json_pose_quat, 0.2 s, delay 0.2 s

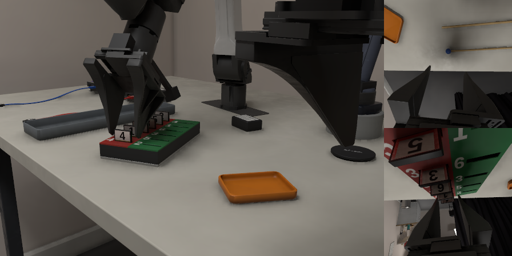R 428 -106 44, 51 38 -77, -60 80 0, 44. L 397 296 125, -1 -2 -100, 3 100 -2, 75. Camera 637 419 202, -51 -81 -27, -85 53 0
{"right": {"position": [0.428, -0.106, 0.044], "rotation": [0.322, -0.299, 0.892, 0.107], "gripper": 0.044}, "left": {"position": [0.397, 0.296, 0.125], "rotation": [0.005, -0.014, -1.000, 0.011], "gripper": 0.075}}

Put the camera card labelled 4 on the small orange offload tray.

{"right": {"position": [0.428, -0.106, 0.042], "rotation": [0.323, -0.300, 0.891, 0.108], "gripper": 0.042}}
